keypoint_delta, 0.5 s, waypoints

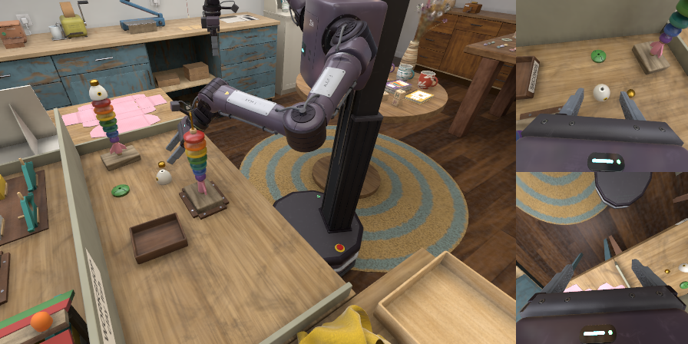R -173 318 1225, -1 100 0, 12 1 -99, 110. L -279 520 764, -67 71 -20, -29 0 96, 67. Camera 626, 0 61 79, 100 0 0

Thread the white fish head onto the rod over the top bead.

R500500500501500500501500500 L462552491499498499500498499
